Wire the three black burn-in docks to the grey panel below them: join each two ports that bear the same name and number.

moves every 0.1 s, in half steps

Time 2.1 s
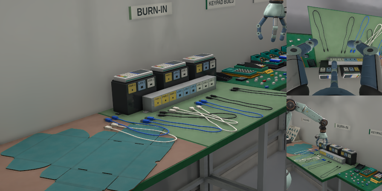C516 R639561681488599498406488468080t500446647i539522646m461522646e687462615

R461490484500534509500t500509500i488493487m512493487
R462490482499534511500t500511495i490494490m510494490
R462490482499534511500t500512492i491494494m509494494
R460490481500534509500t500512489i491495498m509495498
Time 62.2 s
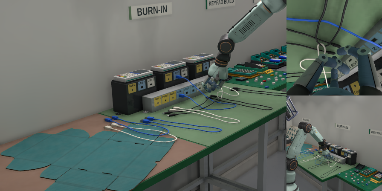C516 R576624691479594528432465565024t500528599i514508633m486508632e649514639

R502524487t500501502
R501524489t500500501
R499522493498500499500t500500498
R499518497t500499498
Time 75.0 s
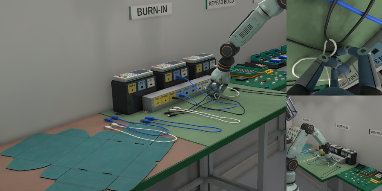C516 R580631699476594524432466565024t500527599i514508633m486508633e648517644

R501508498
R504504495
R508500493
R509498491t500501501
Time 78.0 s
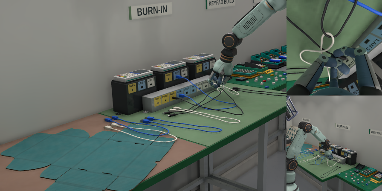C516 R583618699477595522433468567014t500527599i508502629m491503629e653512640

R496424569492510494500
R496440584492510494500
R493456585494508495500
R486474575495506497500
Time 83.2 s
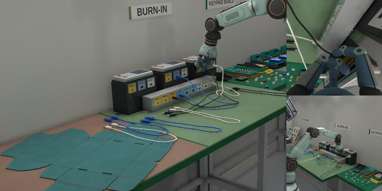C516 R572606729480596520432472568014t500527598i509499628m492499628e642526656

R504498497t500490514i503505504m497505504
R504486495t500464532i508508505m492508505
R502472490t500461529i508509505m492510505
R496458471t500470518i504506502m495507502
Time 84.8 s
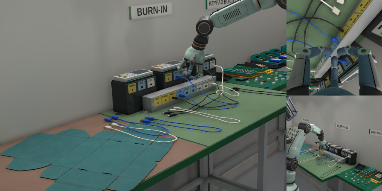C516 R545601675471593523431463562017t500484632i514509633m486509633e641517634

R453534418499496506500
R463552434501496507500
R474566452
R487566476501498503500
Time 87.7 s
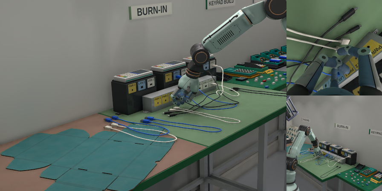C516 R536627656469593519428464560025t500528600i514509633m486509633e628525632

R497524496
R496520498498500499500t500500498
R497516501
R497510501m500499500
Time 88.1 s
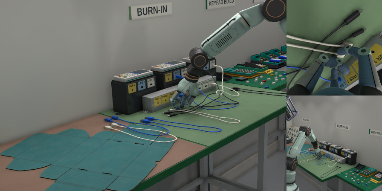C516 R535631656470594518428465560025t500528599i514509633m486509633e626527632

R499506502
R499504502
Rt500500501
hold
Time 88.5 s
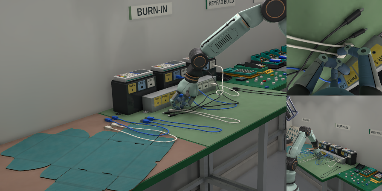C516 R535631656470594518428465560024t500528599i514508633m486508633e626528632

Rt500500502
hold
hold
R500500500497500501500t500500498
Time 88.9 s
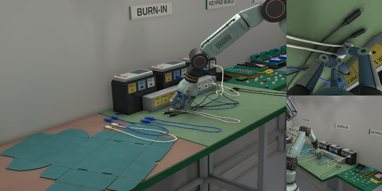C516 R535631656470594518428465560024t500528601i514508633m486508633e626527632

R500500500496500503500
hold
R498500499
hold
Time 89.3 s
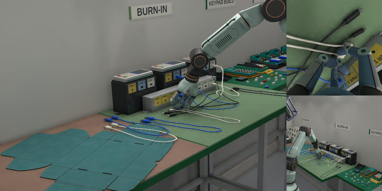C516 R535631656469594517429465561024t500528599i514508633m486508633e626527633

Rt500500501
Ri495497501m505498501
Rt500500501i493496497m507496497
Rt500500502i492495494m508495494
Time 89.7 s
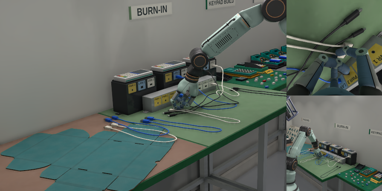C516 R535631656469594517429465561018t500528600i510506632m490505632e626527633

Rt500500501i492495493m508495493
Rt500500498i491496493m509497493
Ri491498493m510499493
Ri493500495
hold
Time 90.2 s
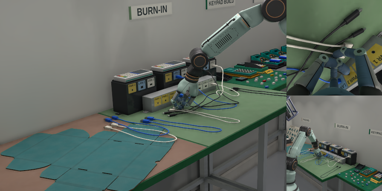C516 R535631656469594517429465561012t500528598i506502627m494503628e626527633

hold
Rt500500501
hold
Rt500500502
Rt500500502
R500496500t500488517i505504505m495504505
R501478503t500460531i508506505m491507506
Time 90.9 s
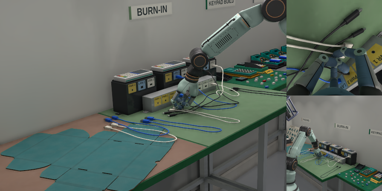C516 R535631656469594517429465561011t500525605i506503628m493503629e626527633

R500460504501500498500m489507506
R501456512m494504503
R500464518501500498500t500487505m499500500
R500476518m502499499
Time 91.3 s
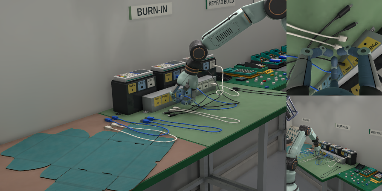C516 R535623658470594517428466561015t500487631i514508632m484509634e629525633

R500486513
hold
hold
Rt500500501
Rt500505505
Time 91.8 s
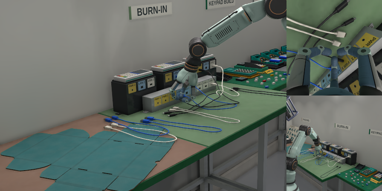C516 R535621660470594517428466561016t500484633i514508632m486508633e629524633

Rt500509500
Rt500514493
Rt500514492
Rt500513491
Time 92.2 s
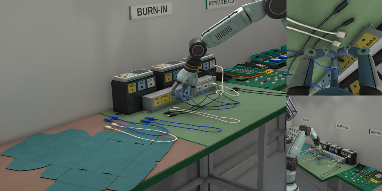C516 R535621660470594517428466561007t500498629i514508632m486508633e629524633

Rt500512491
Rt500512490
Rt500511489
Rt500510489
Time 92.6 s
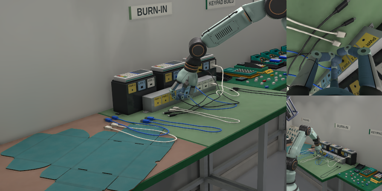C516 R535621660470594517428466561015t500513617i514508632m486508633e629524633

Rt500509488
Rt500509489
Rt500508490
Rt500505493
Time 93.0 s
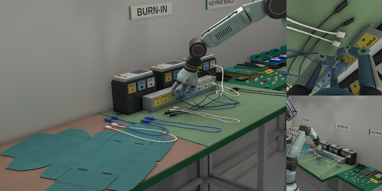C516 R535621660470594517428466561022t500525603i514508632m486508633e629524633

R500508496
R501516489503500499500
R500522487t500501500
R501524485t500501501
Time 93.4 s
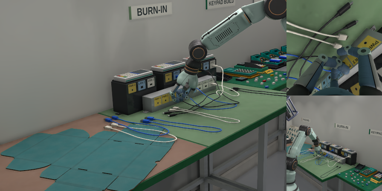C516 R535624658470594518428465560024t500527599i514508632m486508633e628525633

R500524487t500501501
R498524490
R498520495t500499498
R498518499
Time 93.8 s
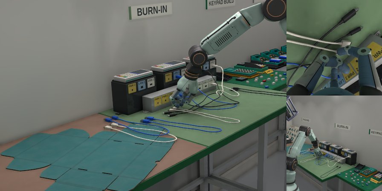C516 R535629656470594518428466560024t500528600i514508632m486508633e626527632

R499514502
R497512501
R497508501
Rt500500501
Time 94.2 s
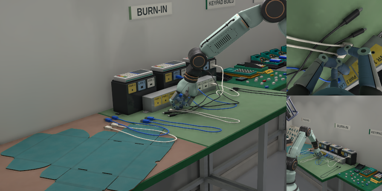C516 R534631656470594519428465560024t500527598i514508632m486508633e625528632

R499502502
Rt500501502
Rt500501502
Rt500500501
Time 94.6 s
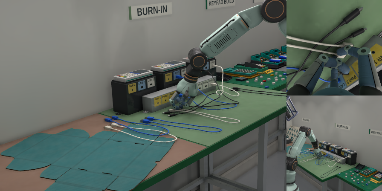C516 R534631656470594519428465560024t500528601i514508632m486508633e625528632

Rt500499498
R500500500494500504500
R500500500489500508500
R499500502
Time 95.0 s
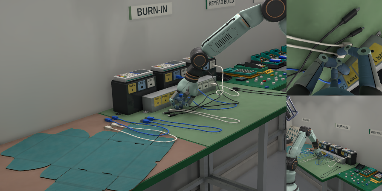C516 R534631656467593515429465562024t500527599i514508632m486509633e626527633

R500500500497500501500
hold
Rt500501501
R499502502t500501502i495497501m505497501
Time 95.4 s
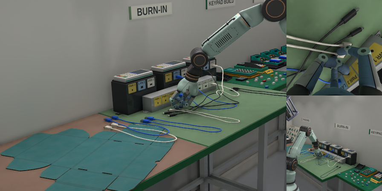C516 R534631656467593514429466562024t500527599i514508632m486508633e627527633

Rt500501502
Rt500500501i492495494m508495494
Rt500499498i492495493m508495493
Ri491496493m508495493
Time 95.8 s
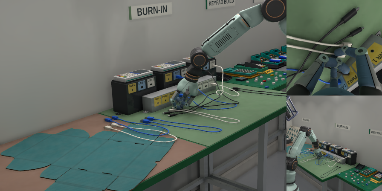C516 R534631656467593514429466562016t500527599i510502630m490504632e626527634

Ri490499493m509497493
Ri491499493m509497493
Ri491498493m508497493
Rt500500501i492497493m508497493
Rt500501501
Rt500501502i491498493m509498493
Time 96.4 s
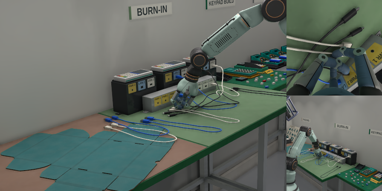C516 R534631656467593514429466562011t500528599i506500627m494500627e626527634

Rm509498493
hold
R500498500t500494507i501504504m499504504
R500484500501500498500t500469527i508508506m491509507
R501464503504500497500t500458530m490510506
